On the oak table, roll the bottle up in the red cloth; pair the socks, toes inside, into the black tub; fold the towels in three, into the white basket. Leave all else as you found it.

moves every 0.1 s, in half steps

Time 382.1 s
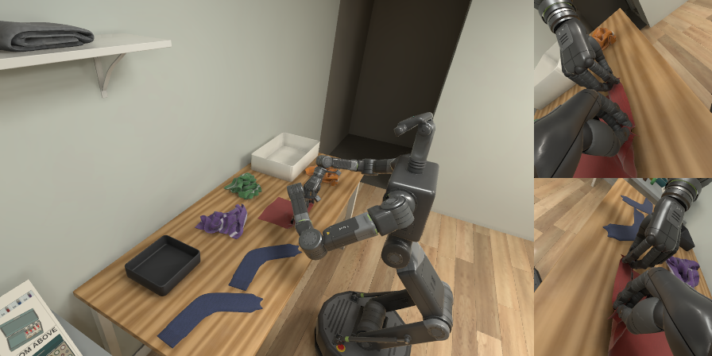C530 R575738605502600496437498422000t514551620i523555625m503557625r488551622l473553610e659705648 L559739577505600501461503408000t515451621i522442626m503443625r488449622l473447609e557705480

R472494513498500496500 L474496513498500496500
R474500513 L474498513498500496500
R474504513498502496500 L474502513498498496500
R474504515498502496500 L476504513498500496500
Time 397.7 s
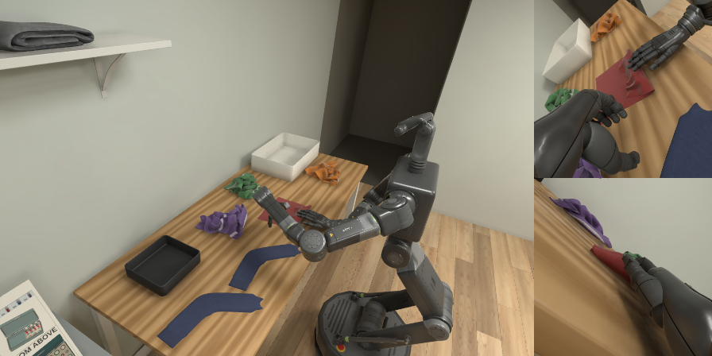C530 R571769582450579535428440534030t556604574i527644596m504653602r482645597l460623585e663736617 L520729545500600500459500409054t515488624i521419625m504418625r487418622l472416610e553693465

R490500506
R488500506
R486500508i500499501
R484498510i500499502
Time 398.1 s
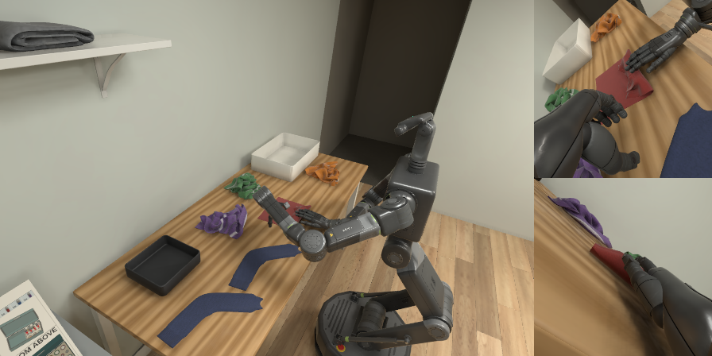C530 R568769583450579535428440534030t556604574i527644595m504653602r482645597l460623585e662735617 L520729545500600500459500409054t515488624i521419625m504418625r487418622l472416610e553693465

R480498512
R476498515i500498503
R474498517
R474498517
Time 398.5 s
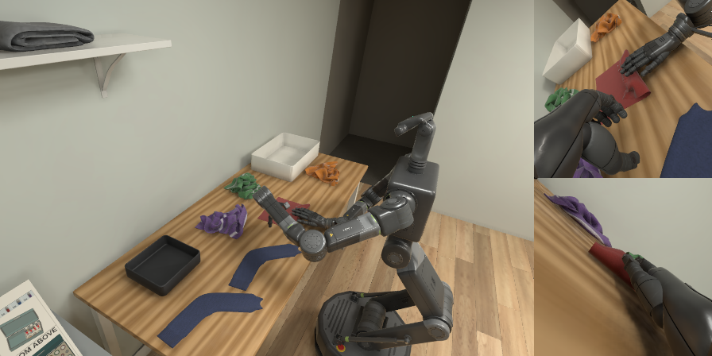C530 R564769586450579535428440534030t556604574i527644596m504653602r482645597l460623585e660735618 L520729545500600500459500409054t515488624i521419625m504418625r487418622l472416610e553693465

R472498517i500498502
R470498517e478490506
R470498519i500498502
R470500519
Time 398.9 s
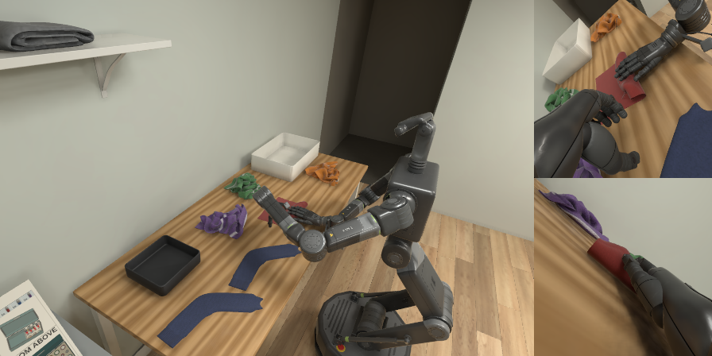C530 R558769589450579535428440534030t556604574i527643598m504653602r482645597l460623585e656733618 L520729545500600500459500409054t515488624i521419625m504418625r487418622l472416610e553694465

R472498519
R472498517
R474498515
R476498515i500501500
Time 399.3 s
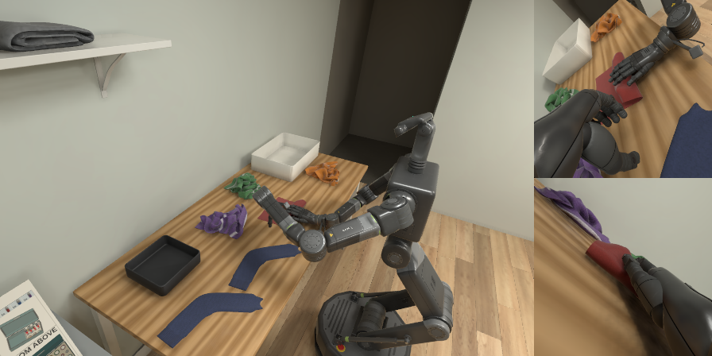C530 R553769592451579535428440534029t556604574i527642598m504653602r482645597l460623585e653732618 L520729545500600500459500409054t515488624i521419625m504418625r487418622l472416610e553693465

R478498514
R482498512i500501499
R486500508
R494500506
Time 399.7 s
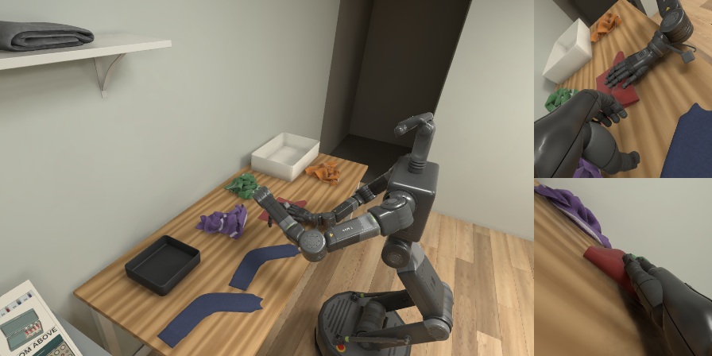C530 R548769594450579535428440534030t556604574i527644597m504653602r482645597l460623585e651731618 L520729545500600500459500409054t515488624i521419625m504418625r487418622l472416610e553693465

Rt500500501
R502498502
hold
Rt501499501
R498498502t501499501
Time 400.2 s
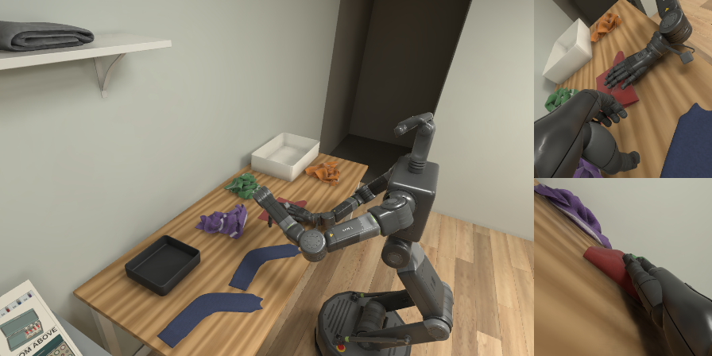C530 R548769595450579535428440534029t556604574i527643597m504653602r482645597l460623585e651731618 L520729545500600500459500409054t515488624i521419625m504418625r487418622l472416610e553693465

R494498504500498500500t500499501
R488498508500496500500
R484498512t500499501
R480498514500496500500e486488508
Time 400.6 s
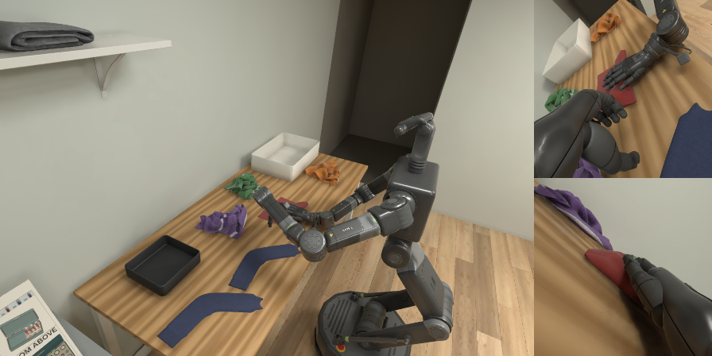C530 R545769596450579534427440533030t555604574i527643597m504653602r482645597l460623585e650730619 L520729545500600500459500409054t515488624i521419625m504418625r487418622l472416610e553693465

R478498514500494500500t499500501
R478498514t502499501
R478500514500494498500t501499501
R478500514t501499501
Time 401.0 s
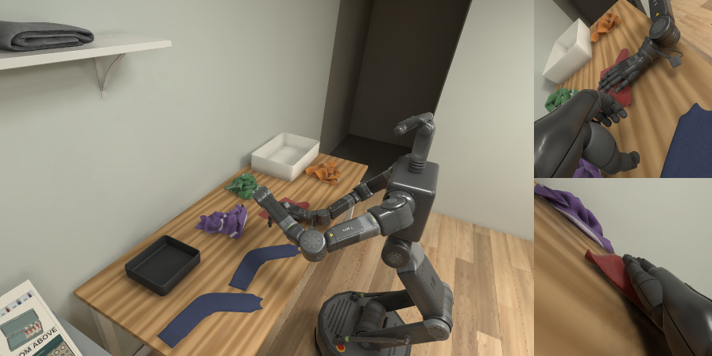C530 R541769598449579532426440531030t555604574i527643597m504653602r482645597l460623585e648728620 L520729545500600500459500409054t515488624i521419625m504418625r487418622l472416610e553693465

R478500514500494500500t501499501
R482500512t501499501
R484500510502496500500
R490502508
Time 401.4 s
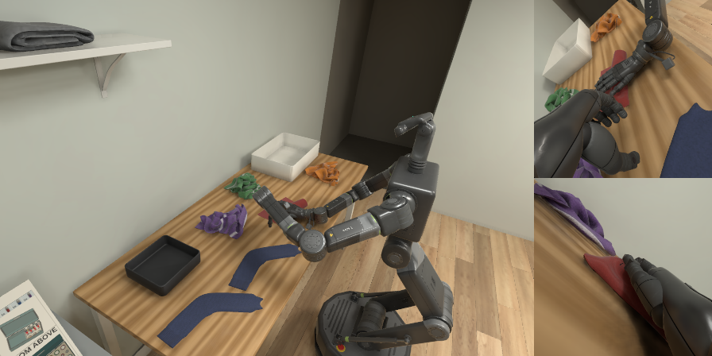C530 R537768600447579531425440528030t554604574i527643597m504653602r482645597l460623585e646727621 L520729545500600500459500409054t515488624i521419625m504418625r487418622l472416610e553693465

Rt500500501
R500502502
Rt501499501
Rt502499501
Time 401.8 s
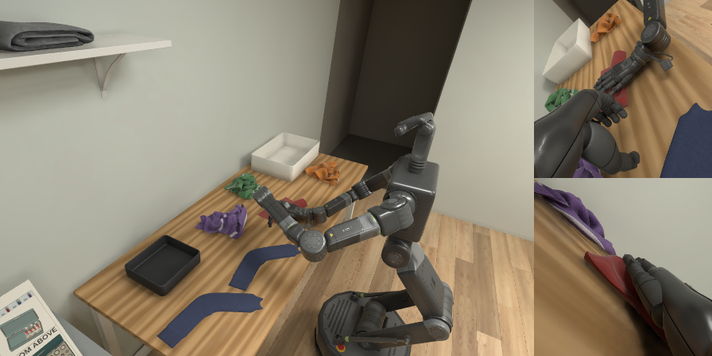C530 R536768601447579531425440528029t554605574i527643597m504653602r482645597l460623585e646726621 L520729545500600500459500409054t515488624i521419625m504418625r487418622l472416610e553693465

hold
Rt503498501
R502494500
R504486498
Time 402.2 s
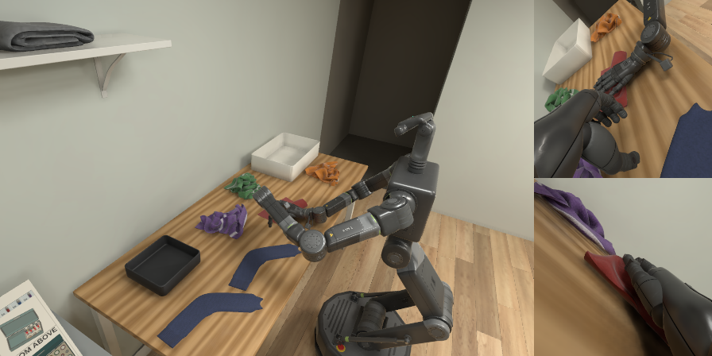C530 R536768601448579531425440528030t555604574i527643597m504653602r482645597l460623585e646726621 L520729545500600500459500409054t515488624i521419625m504418625r487418622l472416610e553693465

R504476498
R506470498e498490514
R514466494t499501499
R526470487
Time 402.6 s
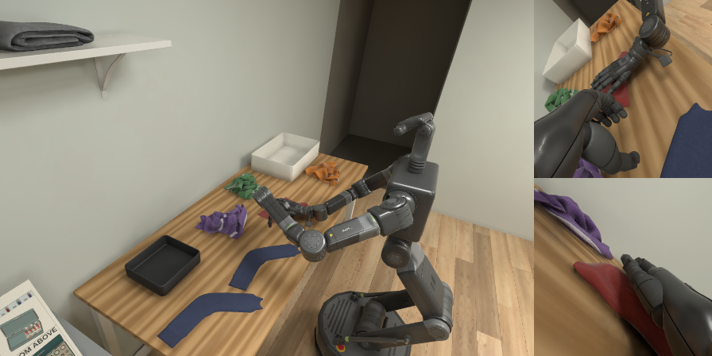C530 R537764601448579531425440528031t557603575i527643597m504653602r482645597l460623585e646725623 L520729545500600500459500409054t515488624i521419625m504418625r487418622l472416610e553694465

R540472479
R547478475
R551486471498506500500
R551494469500514500500e514518482
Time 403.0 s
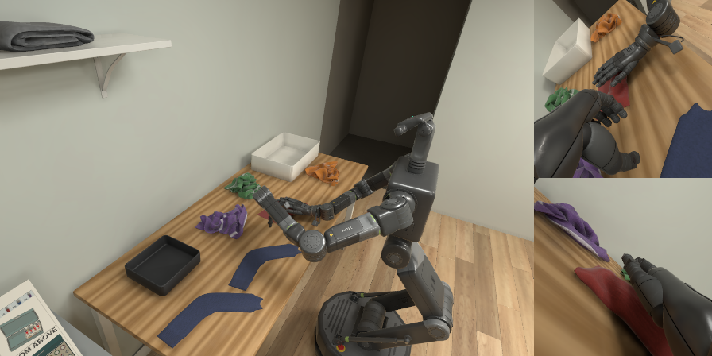C530 R545760596448579531425440529030t556604574i527643597m504653602r482645597l460623585e650727624 L520729545500600500459500409054t515488624i521419625m504418625r487418622l472416610e553694465

R551500465500526500500e505526462
R551502463500534500500e497532444
R549502465500534500500
R541500471500532500500
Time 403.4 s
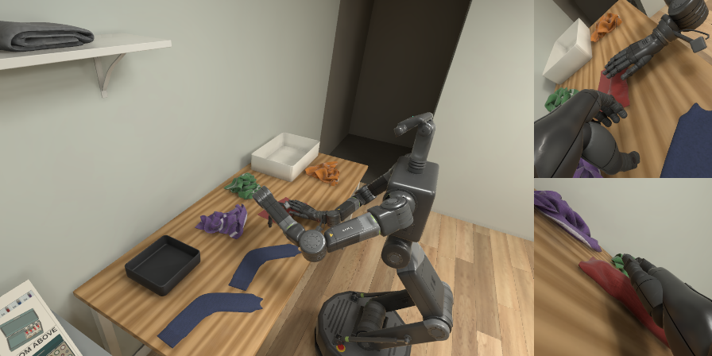C530 R555760589455579540432440543030t556604574i527643597m504653602r482645597l460623585e651732615 L520729545500600500459500409054t515488624i521419625m504418625r487418622l472416610e553694465

R528498483500520500500
hold
hold
hold
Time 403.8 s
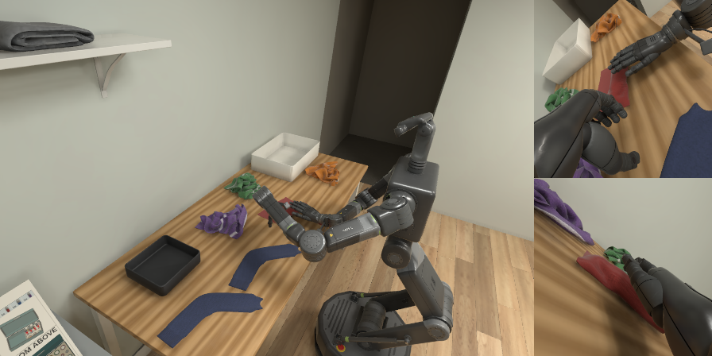C530 R558760587459579544436440548030t556604574i527643597m504653602r482645597l460623585e650735610 L520729545500600500459500409054t515488624i521419625m504418625r487418622l472416610e553693465

hold
R500492500496500504500
R500486500490498508500
R498480498482498512500
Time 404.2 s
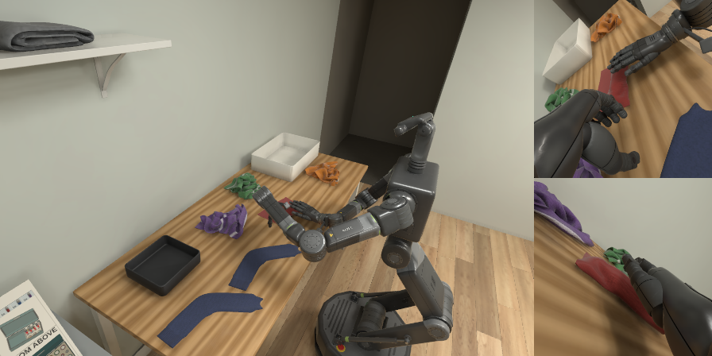C530 R558759587457580542438440550030t556604574i527643597m504653602r482645597l460623585e651735611 L520729545500600500459500409054t515488624i521419625m504418625r487418622l472416610e553693465

R498478500480498512500
R498474498478496514500
R498472498476496517500e512496518
R498470498474496519500
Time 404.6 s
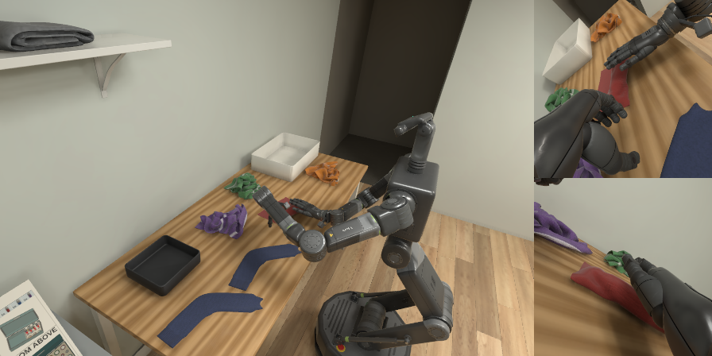C530 R557755586448580530442442557030t556604574i527643597m504653602r482645597l460623585e653735613 L520729545500600500459500409054t515488624i521419625m504418625r487418622l472416610e553693465

R498468498472496521500
R498470498470496521500
R496470498470496521500
R496468496470496521500
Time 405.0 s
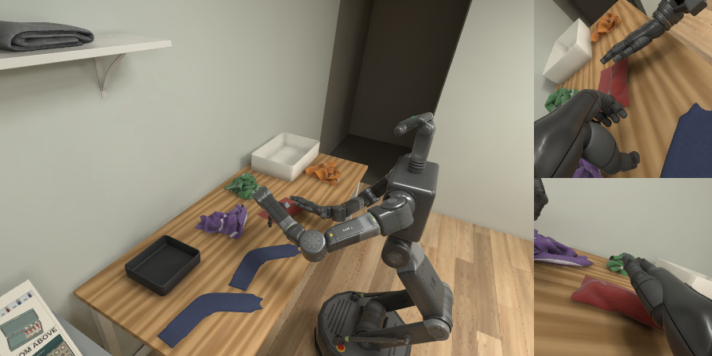C530 R555749585437577513448446566030t556604574i527643597m504653602r482645597l460623585e657735616 L520729545500600500459500409054t515488624i521419625m504418625r487418622l472416610e553693465

R496468498470496521500e514498516
R496470500470496521500
R496472498470496521500
R496476498472496521500
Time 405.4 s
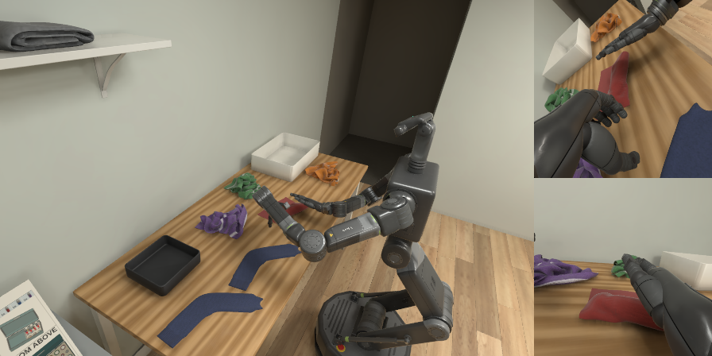C530 R553743584427569497453453575030t556604574i527643597m504653602r482645597l460623585e660734618 L520729545500600500459500409054t515488624i521419625m504418625r487418622l472416610e553694465

R496478498472496521500
R494480500472494521500
R492480502470494521500e514500508
R490482502470496521500e514500506
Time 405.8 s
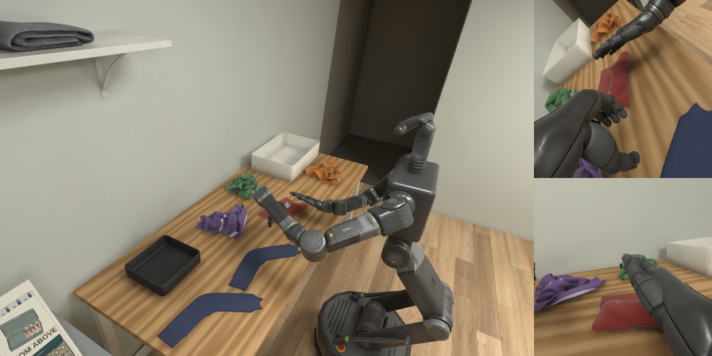C530 R551739583419556483456461581030t556604574i527643597m504653602r482645597l460623585e663735619 L520729545500600500459500409054t515488624i521419625m504418625r487418622l472416610e553694465

R490482504469496523500e512502502
R488482502469496523500e514504496
R486484502467494525500e512506494
R484482502467496525500
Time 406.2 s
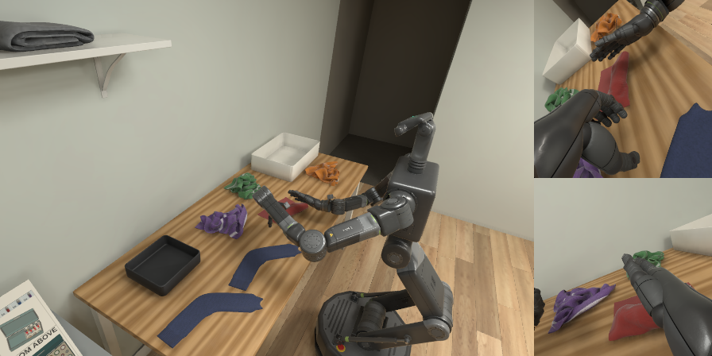C530 R548735583413539471459473587030t556604574i527643597m504653602r482645597l460623585e665736618 L520729545500600500459500409054t515488624i521419625m504418625r487418622l472416610e553693465

R486486502467496523500
R486484504469496523500
R486486504471494523500e511516470
R486486502472496521500e511522456
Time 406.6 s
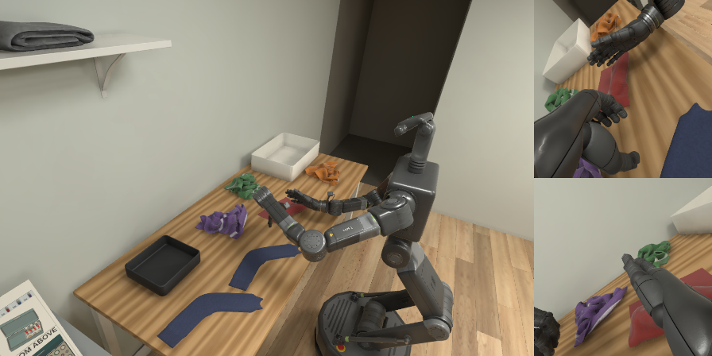C530 R545733583410521463459484590030t556604574i527643597m504653602r482645597l460623585e667738615 L520729545500600500459500409054t515488624i521419625m504418625r487418622l472416610e553693465

R488488502474496519500e513526446
R490490502478498514500e509522446
R492490504482498512500e507516454
R494492502486498510500e501510468
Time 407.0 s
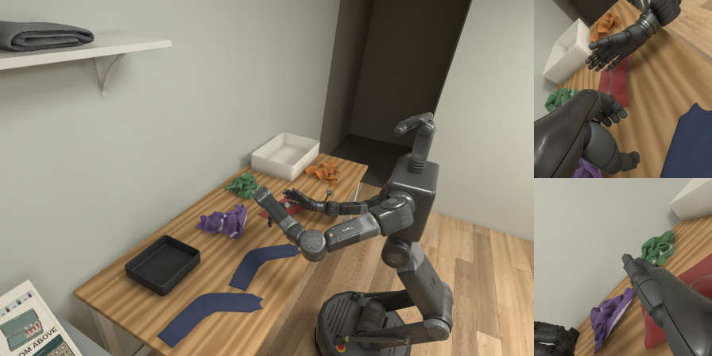C530 R542730584409503458458494591030t556604574i527643597m504653602r482645597l460623585e669742605 L520729545500600500459500409054t515488624i521419625m504418625r487418622l472416610e553693465

R498496502490500506500
R500500502
R502502500
R502508500
